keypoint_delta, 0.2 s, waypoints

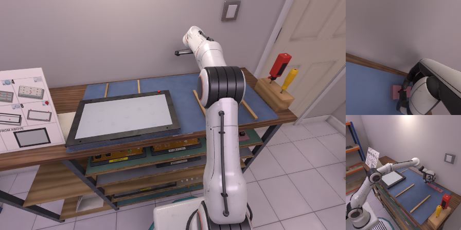R 213 500 834, 33 94 -9, 38 -4 93, 0, tips 24 52 155, 26 79 157, 9 63 91, -14 60 82, -31 59 74. Base. Head -11 46. Camera 538, 0 72 70, 100 0 0

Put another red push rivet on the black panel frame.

R493479488500500498500500498t500503499i501496498m500500500r500500500l500500500 B500500500
